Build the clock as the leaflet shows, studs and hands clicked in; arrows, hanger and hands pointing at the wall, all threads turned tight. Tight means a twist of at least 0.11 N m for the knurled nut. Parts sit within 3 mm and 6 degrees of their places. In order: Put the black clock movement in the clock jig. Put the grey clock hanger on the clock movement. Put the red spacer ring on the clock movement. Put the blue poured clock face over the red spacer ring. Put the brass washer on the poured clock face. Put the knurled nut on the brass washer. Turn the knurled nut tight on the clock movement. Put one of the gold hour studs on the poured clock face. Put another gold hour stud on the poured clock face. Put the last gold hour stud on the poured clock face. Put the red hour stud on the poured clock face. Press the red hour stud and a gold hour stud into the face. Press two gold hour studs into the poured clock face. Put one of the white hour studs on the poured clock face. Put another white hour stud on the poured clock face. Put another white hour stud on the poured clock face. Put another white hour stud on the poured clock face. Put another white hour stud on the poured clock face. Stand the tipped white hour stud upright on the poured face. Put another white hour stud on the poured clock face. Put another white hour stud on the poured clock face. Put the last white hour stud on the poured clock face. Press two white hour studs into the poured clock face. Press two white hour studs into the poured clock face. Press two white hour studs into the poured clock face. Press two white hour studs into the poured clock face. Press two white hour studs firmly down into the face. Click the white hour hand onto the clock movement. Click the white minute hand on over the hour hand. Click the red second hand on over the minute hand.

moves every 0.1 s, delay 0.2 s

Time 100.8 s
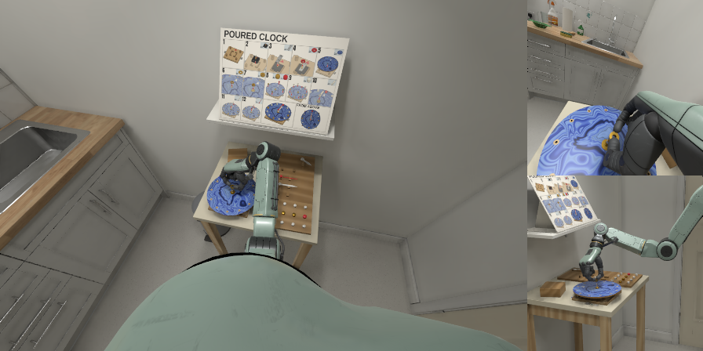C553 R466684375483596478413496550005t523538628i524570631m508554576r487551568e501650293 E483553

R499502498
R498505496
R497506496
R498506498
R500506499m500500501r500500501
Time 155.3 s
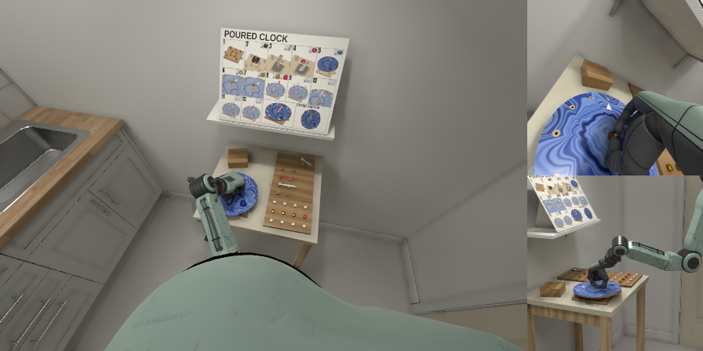C553 R467692373503600505564495577005t522539628i524571631m508554576r487552568e486659270 E483553

R499500499499532499500
R500500499499520500500
hold
hold
hold
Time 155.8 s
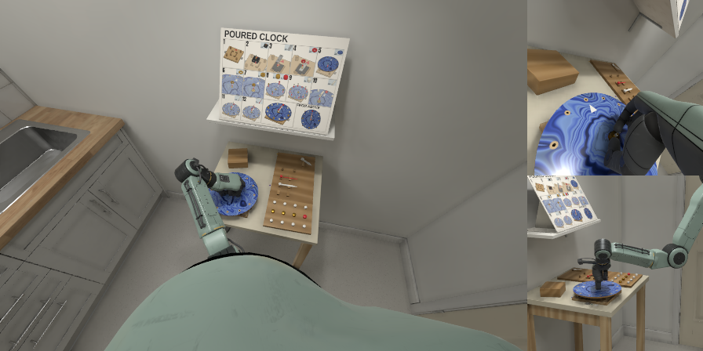C553 R467692372505600502597495526005t522539628i524571631m508554576r487552568e476651285 E483553

R500500500500500500500t500505499i501494497
Rt500502499i500497498
Rt500500499i500501500
Rt500499500
Ri500501500
Rt500499500i500501500
Rt500498500i499502500
Rt500495500i499504500
hold
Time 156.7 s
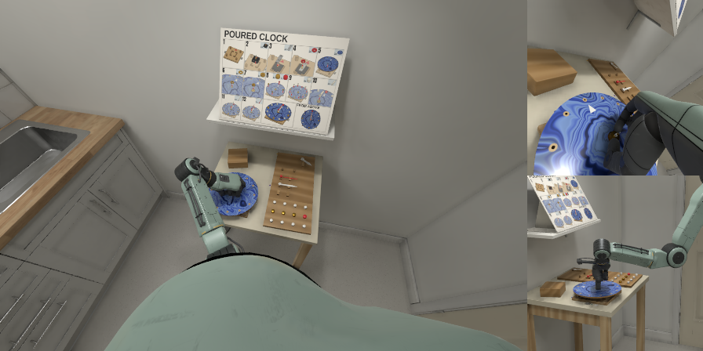C553 R467692372505600501597495525007t522537629i524572631m508554576r487552568e476651285 E483553

Rt500499500i499503500m500499505r500498504
Rt500502500i500502500m500499507r500497507
R500499501500490500500m500500507r500497508
R501498501500475500500t500502500m500500507r500499507
R501498501500465500500m500499506r500500505
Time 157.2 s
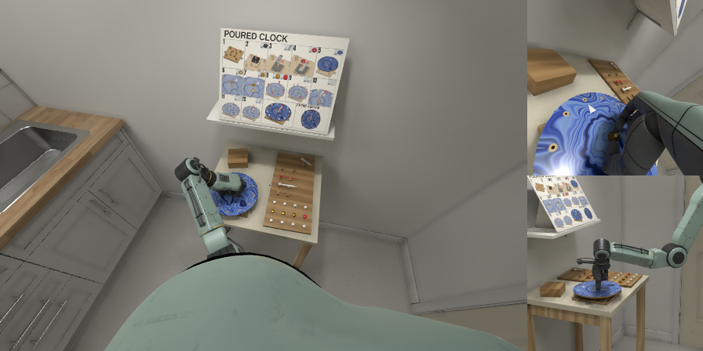C553 R467692372505600501597495525012t522534629i523577631m508553580r487550571e476651285 E483553

R501499500500460500500m500499505r500500503
R501500501501459500500
R501500501501461501500
R500500501500463501500
R500500501501465500500
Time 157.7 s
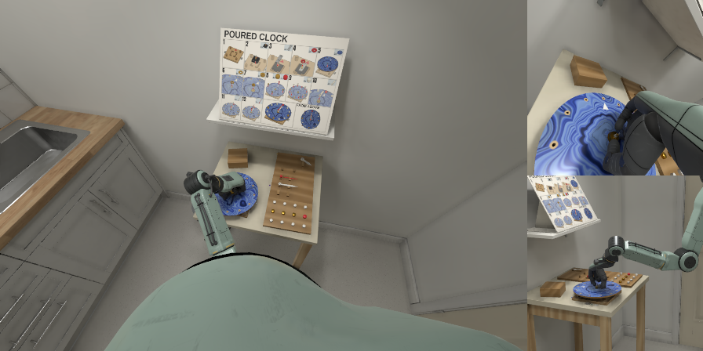C553 R467691373504600503563495577010t522535629i523578631m508552589r487548579e486658271 E483553

R500500501501467501500
R500500501500468501500
R500500501500468501500
R500500502501469501500
R499500502501469501500
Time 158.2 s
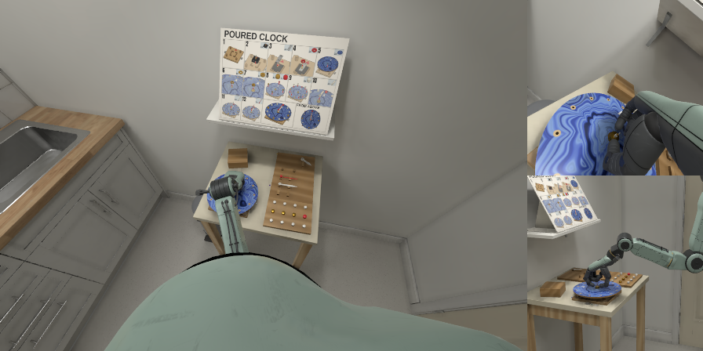C553 R467691374501600504502496600010t522535629i523578631m508552589r487548579e494661262 E483553

R499500501500469501500
R500500501499468500500
R500500500499467500500
R499500501500466501500
R499500501500465501500
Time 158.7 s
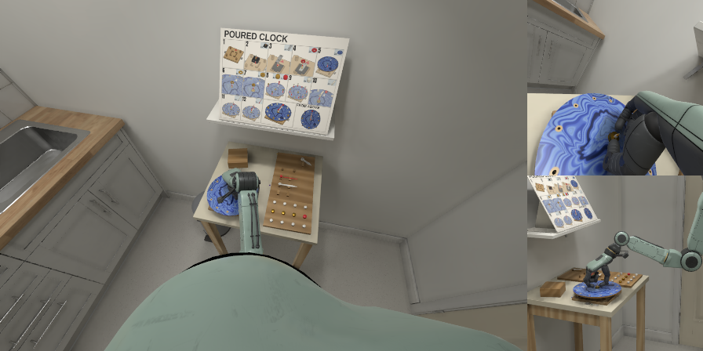C553 R466691374498600504445495584010t522535629i523578631m508552589r487548579e497660267 E483553

R499500500499462500500
R499500500499460500500
R499500500499463500500
R499501500499469500500
R499501499499480500500
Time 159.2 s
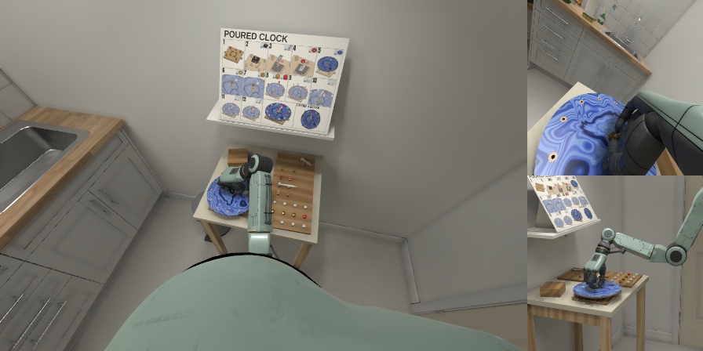C553 R465691374495600503404495529010t522535629i523578631m508552589r487548579e499654285 E483553

hold
hold
Ri500499500
Rt500503500i500496500
Rt500504500i500495500
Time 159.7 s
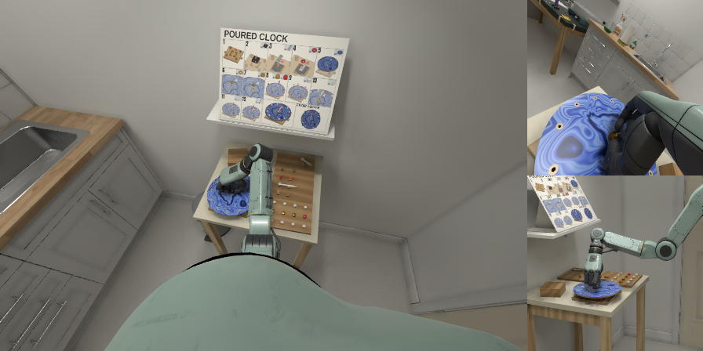C553 R465692374495600500400495498010t522535629i523578631m508552589r487548579e499649295 E483553

Rt500504500i500495500
Rt500498500i501495500
Rt500498500i500499500
Rt501501498i501498498m500500499r500500499
Rt501505498i501497498m500500496r500500496
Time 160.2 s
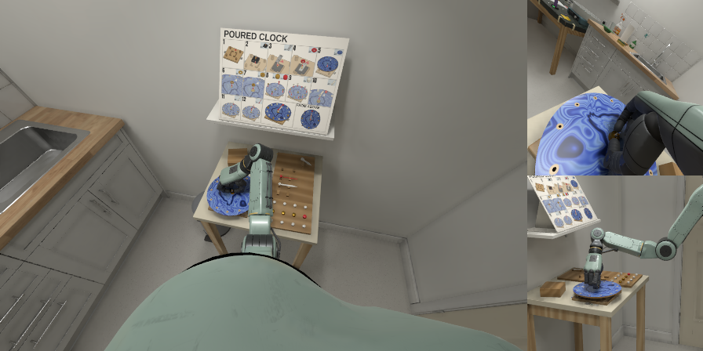C553 R465692374495600500400495498006t522537629i524572631m508552589r487548579e499649295 E483553

hold
R500501500500510500500i500498499m500500496r500500496
R501501500500524500500t500503499m500500496r500500497
R501500500500535500500i500497499m500500496r500500497
R501500500500540500500m500500496r500501497
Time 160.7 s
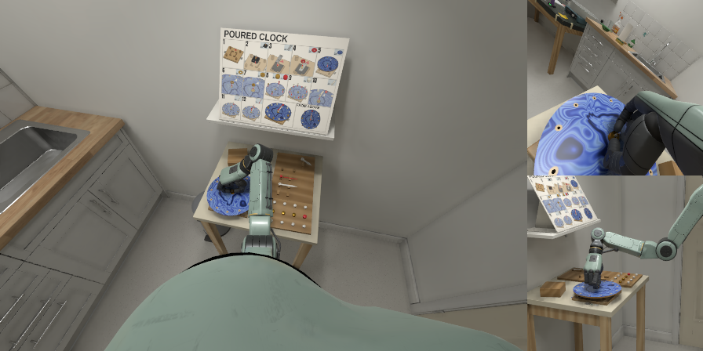C553 R465692374495600500400495504005t522537628i525571630m508552585r487549575e499650293 E483553

R501501500500540500500m500501497
R501501500501538500500t501503499r500501499
R501501500501536500500m500500501
R501501500501535500500r500500501
R501501499501534499500
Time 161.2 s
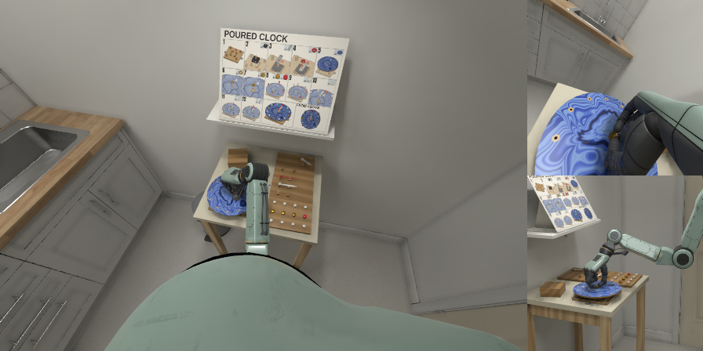C553 R466692374496600503426495567005t522538628i524571630m508553579r487550571e498659273 E483553

R501501499500532499500
R501501499500532500500
R501501499501532500500
R500501499501531499500
R500500499500531499500
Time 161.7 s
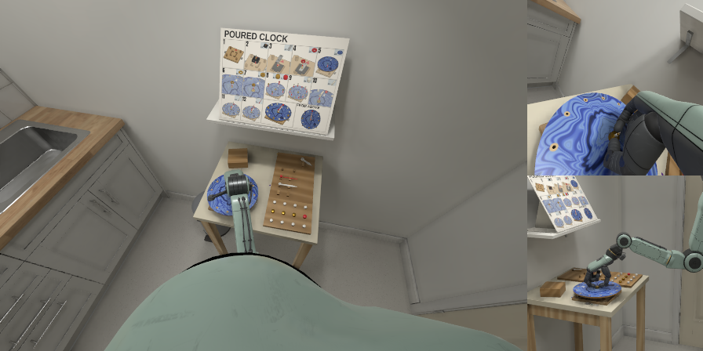C553 R467692374498600504481496598005t522538628i524571630m508553581r487550572e495661262 E483553

R500501499500532499500
R500501499500533500500
R500500499500535500500
R500501499499536499500
R500501499499539499500
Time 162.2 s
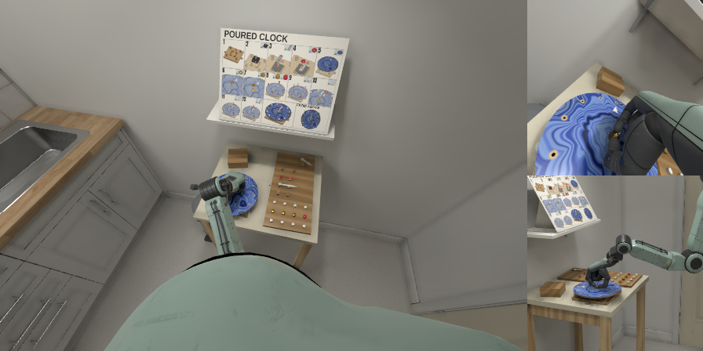C553 R467692373501600505540495591005t523538628i524571630m508553581r487550572e490660265 E483553

R500501499500541500500
R499500499500538500500
R500500499499531500500
R500500500499519500500
R500500500499508500500
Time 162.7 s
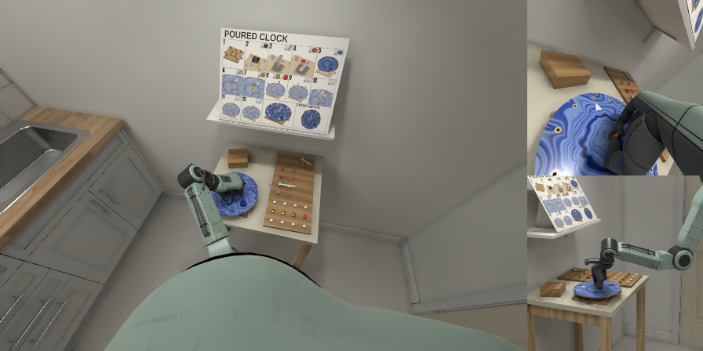C553 R467692372504600503591495541005t523538628i524571630m508553581r487550572e479654280 E483553

hold
hold
Rt500502499i500498499
Rt500501500i500499500
Rt500499500i500501500
hold
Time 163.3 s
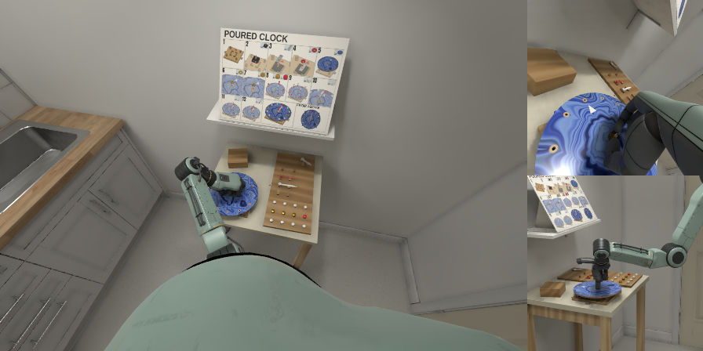C553 R467692372505600501597495524007t522536628i524572630m508553581r487550572e476651286 E483553

Rt500499500i500501500
Rt500498500i500502500
Rt500496500i499503500
hold
R500500500500496500500t500499500i500503500m500500503r500499503
R501499500500483500500t500502500m500500506r500499505
R501499500500471500500i500502500m500500506r500499505
R501499500501463500500m500500505r500500504
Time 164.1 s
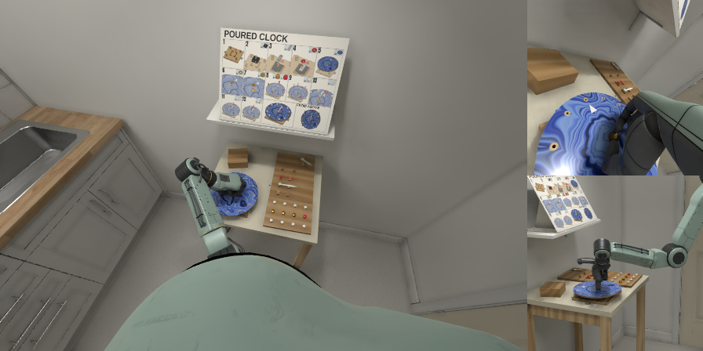C553 R467692372504600501595496530012t522533628i524576630m508552583r487549574e476651285 E483553

R501500501501458500500
R501500501501459500500r500500502
R501500501501462501500
R500500502501464501500
R500500502501466500500
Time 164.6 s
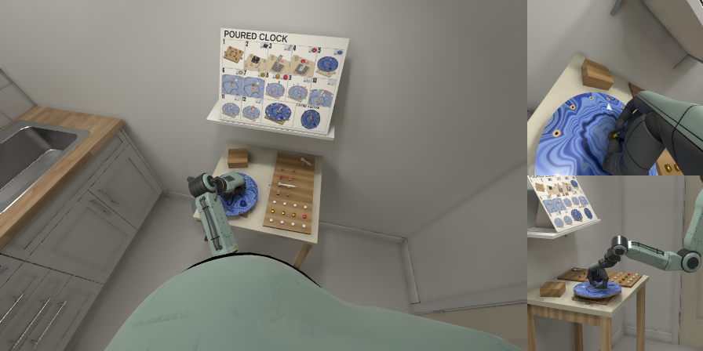C553 R467692373503600504552495585011t522535628i524577630m508552589r487548579e487659269 E483553

R500499501500468500500
R500500501500469501500
R500500501501469501500
R500500501500469501500
R499500501500469501500
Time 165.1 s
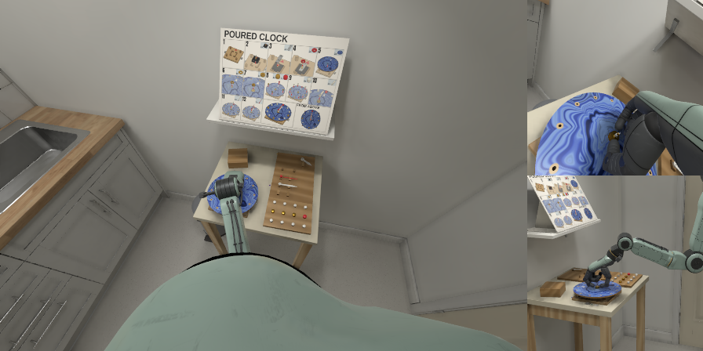C553 R467692374500600505485495599011t522535628i524577630m508552589r487548580e495661262 E483553

R499500502500468501500
R500500501500467501500
R500500501500466501500
R499500501499465500500
R499499500499463500500
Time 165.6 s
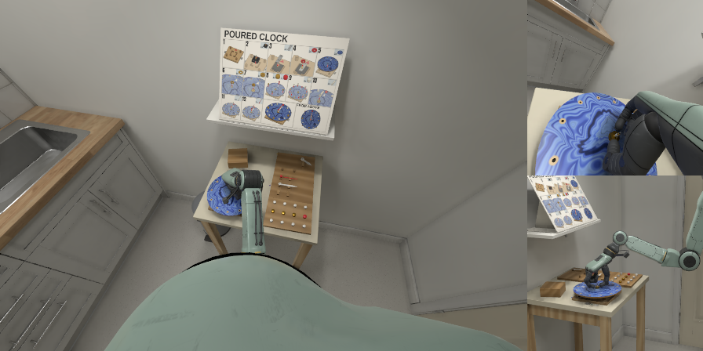C553 R466692374497600504436495576011t522535628i524577630m508552589r487548580e497660268 E483553

R499499500499461500500
R499500500499459500500
R499500500499457500500
R499500500499459500500
R498501500499466500500
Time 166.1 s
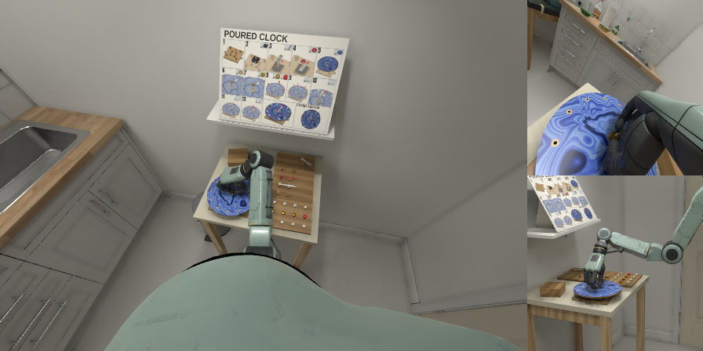C553 R466692374495600502401495513011t522535628i524577630m508552589r487548580e499653287 E483553

R499501499499477500500
R500500499499489500500
hold
hold
hold
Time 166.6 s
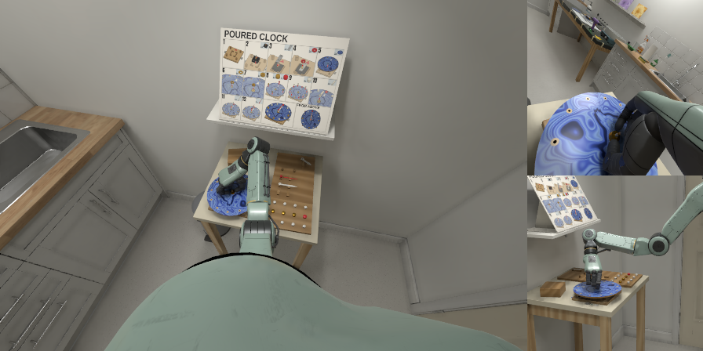C553 R465692373495600499405495468011t522535628i524577630m508552589r487548580e498643303 E483553

Rt500503500i500497500
Rt500505500i500495500
hold
Rt500498500i501495500
Ri500498500
Rt501506498i501494497m500500499r500500499
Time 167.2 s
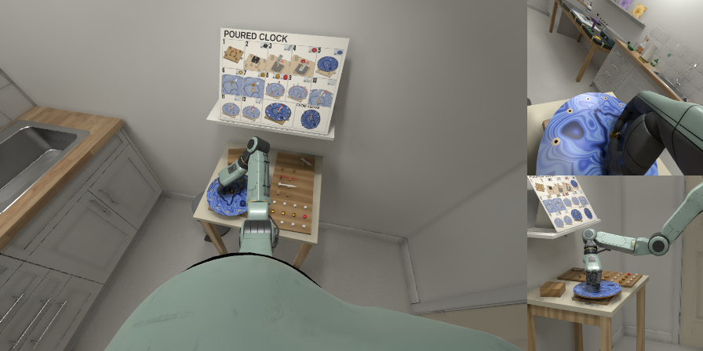C553 R465692374495600498405495469006t522538629i524573631m508552589r487548580e498643303 E483553

Rt501514494i502488493m500500496r500500496
Rt501511496i502491495
R500500500500505500500m500500496r500500496
R500500500500515500500m500500496r500500497
R501500500500524500500t501511496i502489495m500500496r500500497
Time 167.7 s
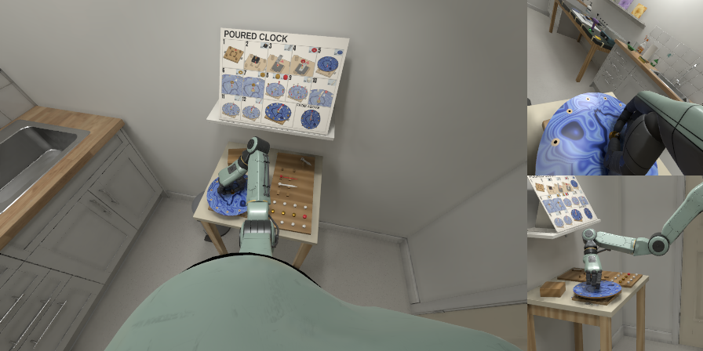C553 R465692373495600498405495469004t522538628i524571630m508552585r487548576e498643303 E483553

R501500500500529500500t502512495i502488494m500500496r500500497
R501501500500531500500t502514493i502486492m500500496r500501497
R501501500500531500500t503516492i503484491m500500496r500501497
R501501500501531500500t503519490i504482489m500501497r500501497
R501501500501531500500t503521489i503480488r500501498
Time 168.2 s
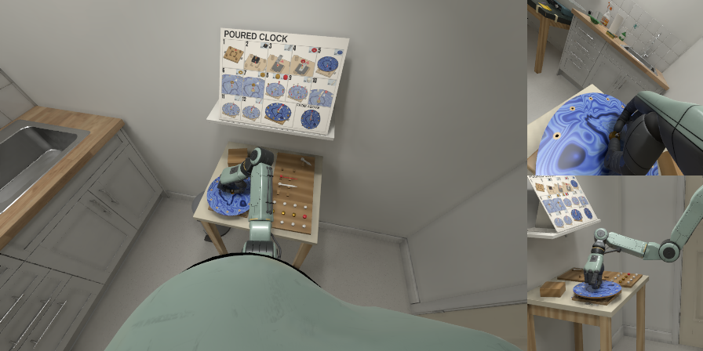C553 R466692374495600500402495518004t522538628i524571630m508553579r487549571e499651291 E483553

R501501499500532499500t503522488i501480487m500501499r500501498
R501501500500532499500t504522488r499502499
R501501500501531500500
R502501500501531500500
R502501500500531500500
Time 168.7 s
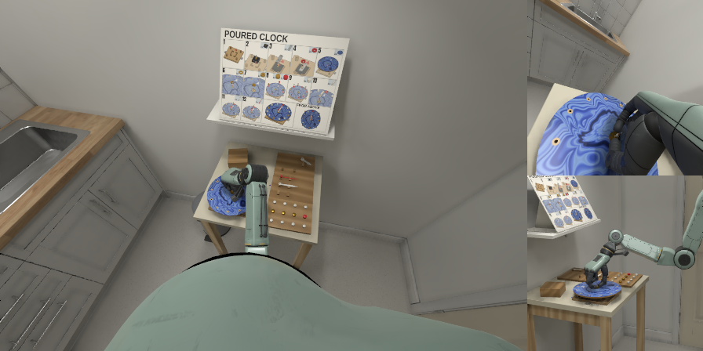C553 R466692374496600503429495570005t520538629i525571631m508554576r486551568e498658273 E483553

R502501500500531499500
R502501499500531499500
R502501499500531500500
R502501499500531500500
R501501498500532499500t508521488
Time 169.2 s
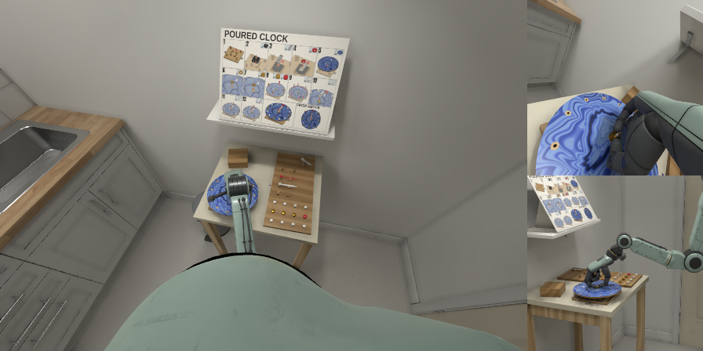C553 R467692374499600505480495598004t518539628i525571630m508554576r486552568e496661262 E483553

R501501498500530499500
R501501499500526500500
R501501499499519500500
R502501499499510500500t510521488i503480488
hold
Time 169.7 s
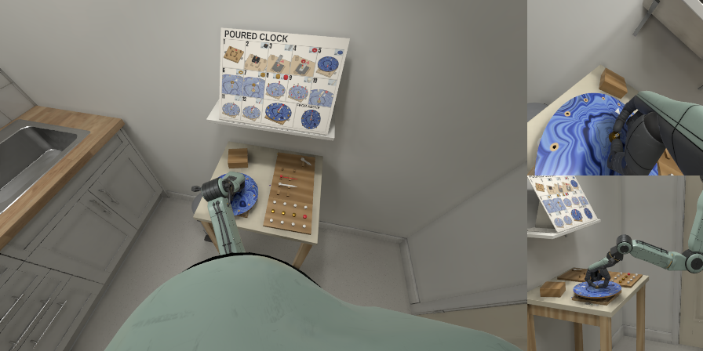C553 R467692373501600505532495595004t517539628i525571630m508554576r486552568e492661263 E483553

hold
Rt507518491i502484491
R501501499t503507497i501494497
Rt500499500i501500500
Ri501501500
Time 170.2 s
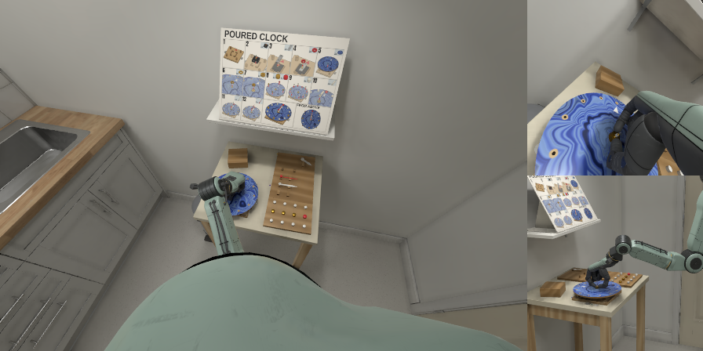C553 R467692373502600505537495593004t519539628i524571630m508554576r486552568e491660264 E483553

Rt499499500
Rt500499500i500501500
Rt500497500i500503500
Rt499495500i499505500
hold
Rt501500500i499503500m500499505r500498505
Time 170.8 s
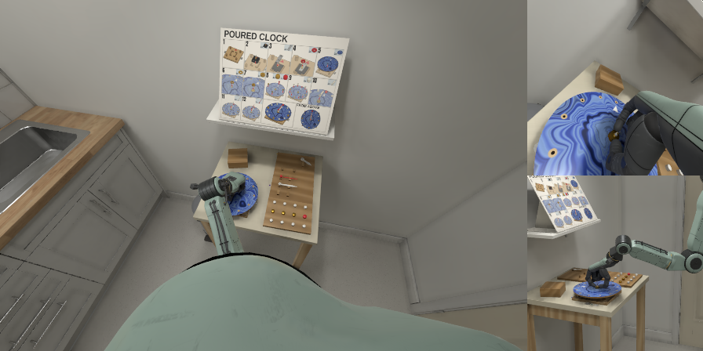C553 R467692373502600504537495593008t519537628i525573631m508554576r486552568e490661264 E483553

R500499500500499500500t503502500m500498509r501497508
R500498501500490500500t503502500m500498509r501497508
R499498501500479500500t502501500m499500507r500499506
R499499501500472500500m499501505r500500504
R500499501500470500500t501500500i499500500
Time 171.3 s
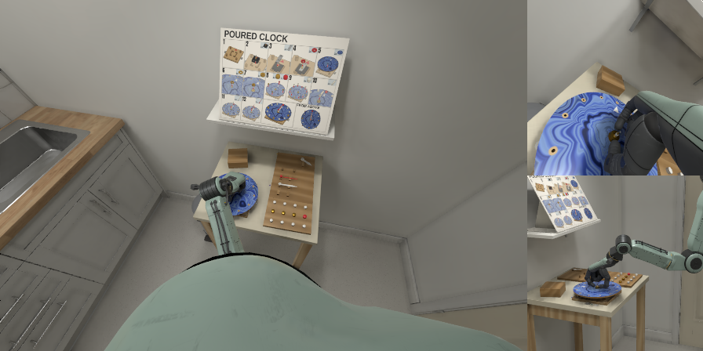C553 R467692373501600504531495595011t521535628i524578631m508552584r487549575e491661264 E483553

R500500501501469501500
R499500501501469501500
R499500501500469500500
R500500501500470500500
R500501501500474501500
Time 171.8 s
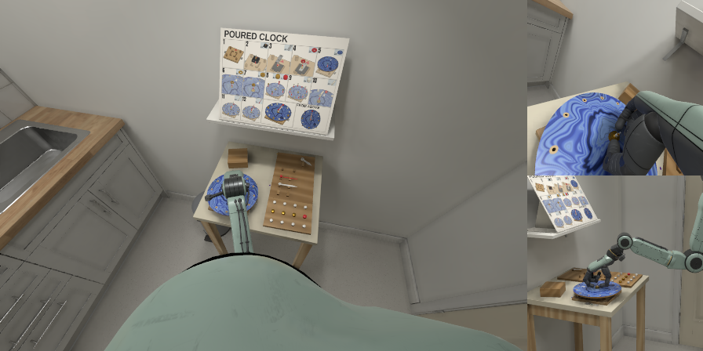C553 R467692374499600505475495597011t522535628i523578631m508553589r487549579e495661262 E483553

R500502500499480501500
R500501500500489500500
R500501500500497500500
hold
hold
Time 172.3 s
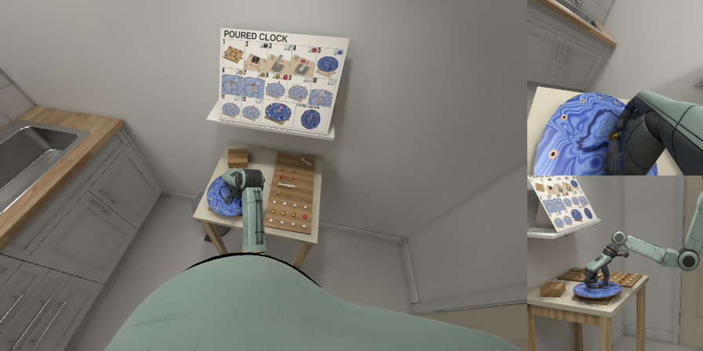C553 R466692374497600504438495578011t522535628i523578631m508553589r487549579e497660268 E483553

Rt500502500i500498500
Rt500505500i500495500
hold
Rt500498500i500495500
Ri501495500
Rt501503499i501495498
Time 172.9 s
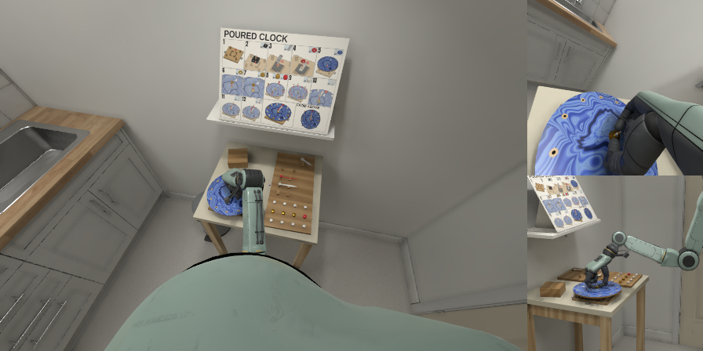C553 R466692374497600504438495578006t522538629i524574631m508553589r487549579e497660269 E483553

Rt502513495i503489493m500500497r500500497
Rt502520491i503484489m500500496
R500500499500502500500r500500496
R500500499500511500500t502520490i503482490m501500496r500500497
R500500500500520500500t503521489i504481489r500500497
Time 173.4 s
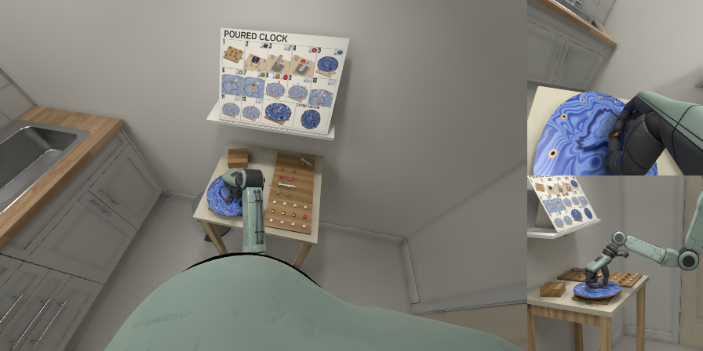C553 R466692374497600504438495578005t522538628i524571630m508553586r487549577e497660269 E483553

R500500499500524500500t503519491i503483491m500500496r500500497
R500501499500527500500t504521489i502481489m500500496r500501497
R501501500500528500500t507523487i505479487r500501497
R502501500500528500500m500500497r500501497
R503501499500529500500m500500497r500501497
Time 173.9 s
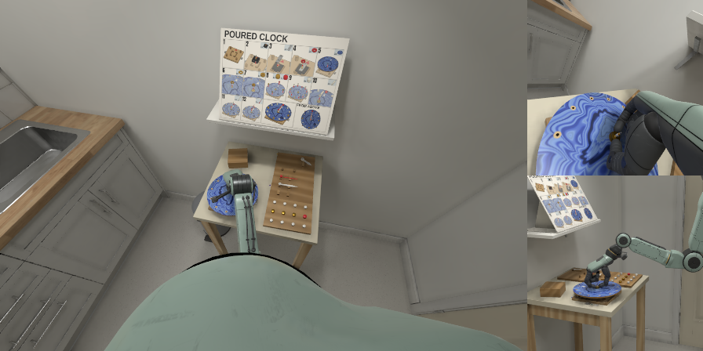C553 R466692374498600504469495595005t517538629i524571631m508553581r487549572e496661263 E483553

R504501499501528499500m500501497
R505501499500525499500
R506501498500521500500t512523487r500501499
R506501498500513500500
hold
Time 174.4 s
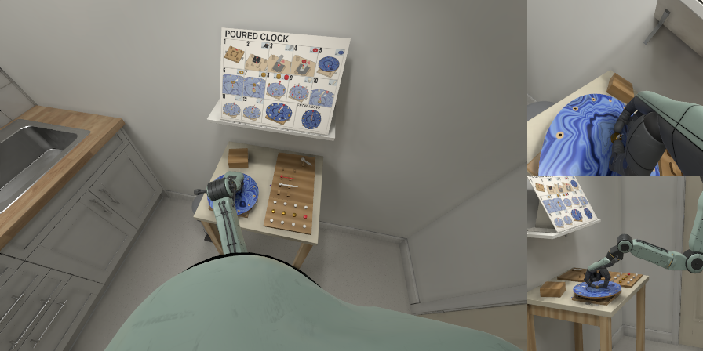C553 R466692374501600505518495598004t514539628i524571631m508554576r487550568e493661262 E483553

R499501500i504481489
hold
Rt505517492i503487493
Rt502505498i501496498
Rt499499500i499500500
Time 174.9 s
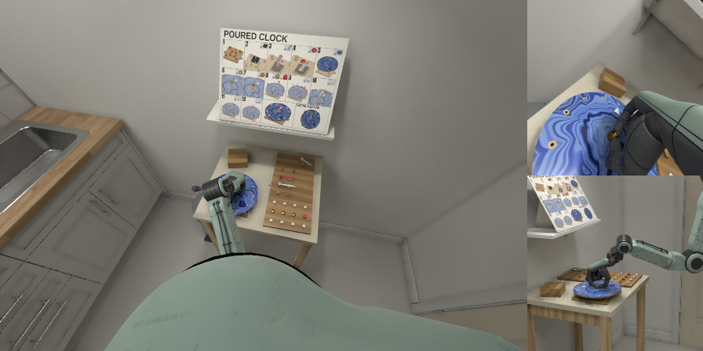C553 R467692374501600505529495596004t520538629i524569630m508554576r487551567e491661263 E483553

Ri499501500
Rt500499500
Rt501498500i500501500
Rt501496500i499503500
Rt502495500i499507500m500499504r500498504
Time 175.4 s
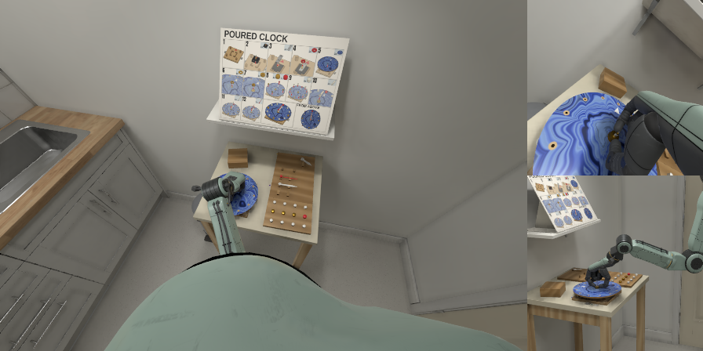C553 R467692373501600505529495596006t519537629i524571630m508554576r487551567e491661263 E483553

Rt502498500i499507500m500500507r500499506
Rt502500500i500503500m500500507r500499508
R500500500500497500500m500500507r500499507
R500499501500485500500t501501500i500499500m500499506r500499506
R500498501500474500500m500499505
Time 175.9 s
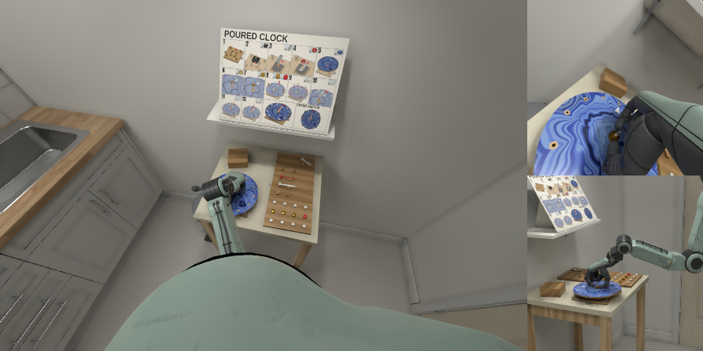C553 R467692373501600505529495596014t522533629i523578630m508553582r487550573e491661263 E483553

R500498501500469500500t500501500
R499499501500469500500t500502500
R499500501500469501500
R499500501500469501500
R500500501500469501500
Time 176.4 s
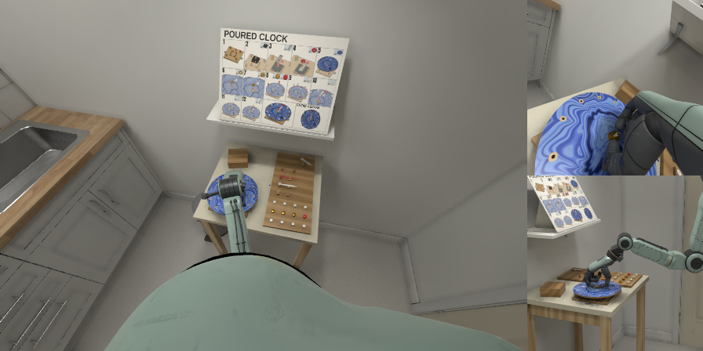C553 R467692374500600504484496599011t523534629i523577630m508552589r487549579e495661262 E483553

R500501501500472501500
R500501501500483500500
R500501501500494500500
R500500500
hold
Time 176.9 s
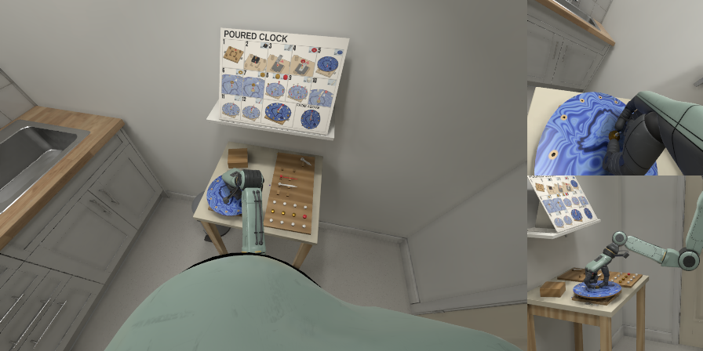C553 R466692374497600504439495579010t523535629i523577630m508552589r487549579e497660268 E483553

Ri500499500
Rt500504500i501495500
hold
Rt499499500i500495500
Ri500498500
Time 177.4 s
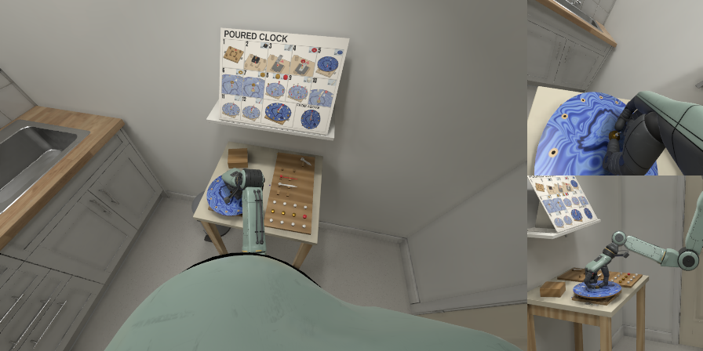C553 R466692374497600504438495578008t523536629i524576630m508552589r487549579e497660269 E483553

Rt500507497i501493497m500500499r500500499
Rt502517492i503486492m500500496r500500496
Rt503522489i504481488
R500500500500501500500m500500496r500500497
R500500500500510500500t503523488i504480488m500500496r500500497
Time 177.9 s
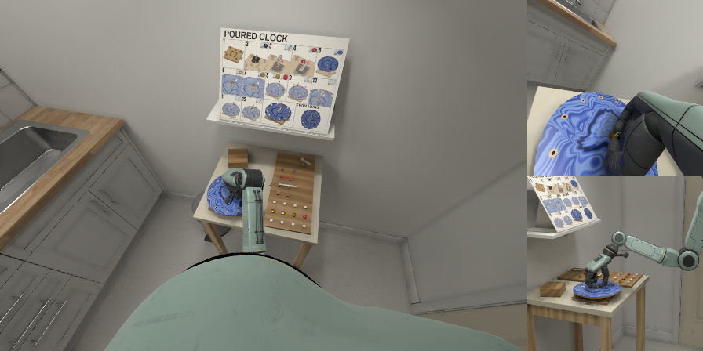C553 R466692374497600504438495578005t522538628i524571630m508552588r487549578e497660269 E483553

R500500499500519500500m500500496r500500497
R500501499500524500500m500500496r500500497
R501501500500527500500m500500496r500501497
R501501500501528500500
R502501500501528500500m500501497r500501497
